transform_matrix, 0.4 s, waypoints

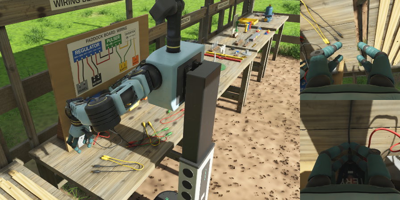R 470 44 61, 5 0 -100, 2 100 0, 0, tips 19 -9 129, 19 6 129, -19 11 130, -19 -11 130. L 295 402 236, 7 -1 -100, 17 99 0, 35, tips 19 26 131, 19 -26 131, -19 -26 131, -19 26 131. Base. Camera -489 977 992, 49 -72 -49, -83 -56 -2
right matrix: -0.999 0.018 0.049 0.470 0.018 1.000 0.000 0.044 -0.049 0.001 -0.999 0.061; gripper: 0.000; thumb: 0.019 -0.009 0.129; index: 0.019 0.006 0.129; middle: -0.019 0.011 0.130; ring: -0.019 -0.011 0.130
left matrix: -0.983 0.169 0.066 0.295 0.169 0.986 -0.008 0.402 -0.067 0.004 -0.998 0.236; gripper: 0.035; thumb: 0.019 0.026 0.131; index: 0.019 -0.026 0.131; middle: -0.019 -0.026 0.131; ring: -0.019 0.026 0.131
base: 0.000 0.000 0.000

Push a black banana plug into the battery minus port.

right matrix: -0.998 0.020 0.053 0.481 0.020 1.000 0.000 0.043 -0.053 0.001 -0.999 0.062; thumb: 0.019 0.011 0.118; index: 0.019 -0.024 0.108; middle: -0.019 -0.022 0.108; ring: -0.019 0.022 0.108
left matrix: -0.983 0.169 0.065 0.296 0.169 0.986 -0.007 0.402 -0.066 0.004 -0.998 0.236; gripper: 0.036; thumb: 0.019 0.025 0.131
